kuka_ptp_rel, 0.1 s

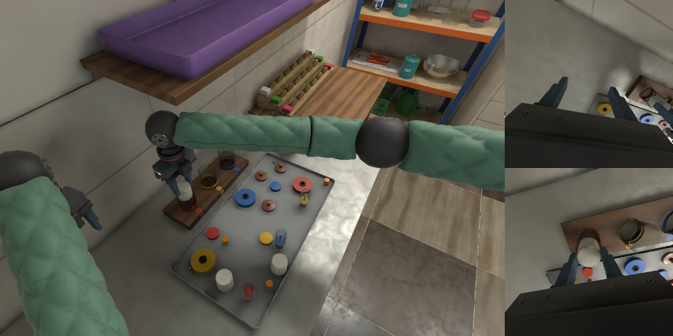R joints 71 10 -63 46 61 -93 31, 1044 -74 122, -1 0 -100, 1 -100 0, 42. L joints 67 12 -37 50 40 -105 29, 1060 200 204, 1 0 -100, 18 -98 0, 75. Torso joints 761. Base. Camera 599 232 725, 37 -57 -73, -84 -54 -1

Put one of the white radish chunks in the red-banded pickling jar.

R: PTP_REL {A1 -0.14, A2 -0.07, A3 -0.01, A4 -0.18, A5 -0.08, A6 0.15, A7 -0.09}
R: GRIP(51.8)
